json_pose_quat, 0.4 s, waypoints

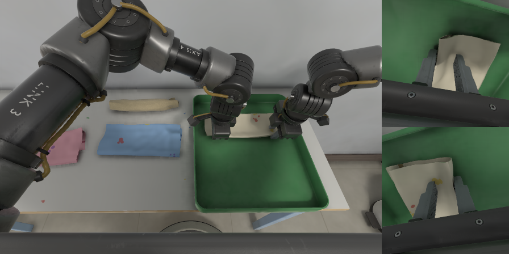R 479 -290 28, 20 0 -98, -98 -1 -20, 27. L 477 -87 29, 20 0 -98, 98 0 20, 27. Base. Head 0 55. Camera 122 0 566, 57 0 -82, 0 -100 0
{"right": {"position": [0.479, -0.290, 0.028], "rotation": [0.073, -0.707, 0.700, -0.073], "gripper": 0.027}, "left": {"position": [0.477, -0.087, 0.029], "rotation": [0.071, 0.702, 0.705, 0.074], "gripper": 0.027}, "base": [0.000, 0.000, 0.000], "head": [0.001, 0.961]}

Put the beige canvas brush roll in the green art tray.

{"right": {"position": [0.468, -0.290, 0.030], "rotation": [0.050, -0.709, 0.702, -0.048], "gripper": 0.046}, "left": {"position": [0.465, -0.087, 0.030], "rotation": [0.047, 0.704, 0.707, 0.050], "gripper": 0.045}}
